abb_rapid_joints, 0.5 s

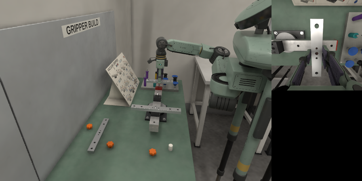R joints 93 106 -74 106 -70 100 8, 590 -269 168, 0 0 -100, 17 -99 0, 31. Torso joints 610. Base. Camera 355 824 644, 31 -84 -45, -94 -35 -1
MoveAbsJ [92.7,106.4,-74.2,106.3,-69.7,99.8,7.7], vmax, fine, tool0;
g_MoveTo 31.5;
Set_torso [610.3];
Set_base [0.0,0.0,0.0];

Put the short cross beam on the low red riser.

MoveAbsJ [92.6,105.9,-74.9,106.7,-70.3,99.3,7.9], vmax, fine, tool0;
g_MoveTo 19.7;
Set_base [0.1,0.0,0.0];
